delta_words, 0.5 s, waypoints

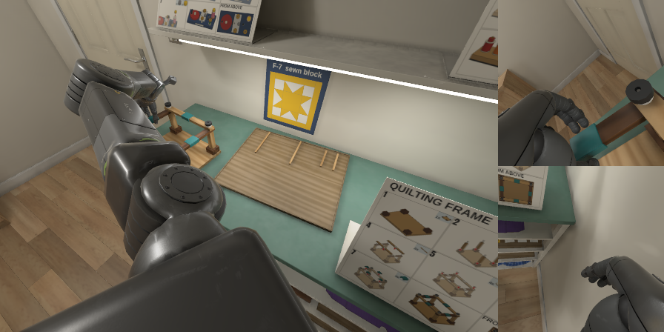R 431 414 -279, -24 97 -8, 92 26 30, 96, tips 15 -12 123, 21 106 124, 4 106 125, -13 107 122, -28 104 102. L -420 477 747, -8 100 6, 79 10 -60, 41, tips 15 -18 124, 23 -73 126, 7 -74 126, -10 -42 57, -22 -41 52. Base. Head 62 46. Camera 618, 0 72 70, 100 0 0

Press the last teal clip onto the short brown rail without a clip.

R right 0 tipaway 0 L up 2 open 10t500504500i500494500m500495500r500501507l500501506 B500500500
